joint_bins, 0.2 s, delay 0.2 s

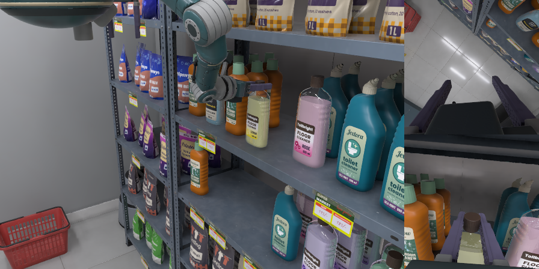R joints -46 51 -11 100 -73 -66 -42, 234 -491 1411, 76 -64 -10, -64 -77 0, 26. L joints 96 3 -87 90 96 -93 88, 294 -33 1546, 0 0 -100, 0 -100 0, 80. Torso joints 1114. Camera -786 -523 1647, 91 20 -36, 21 -98 0

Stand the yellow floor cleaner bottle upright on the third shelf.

117 121 124 137 117 117 127 2 128 128 128 128 128 128 128 255 128
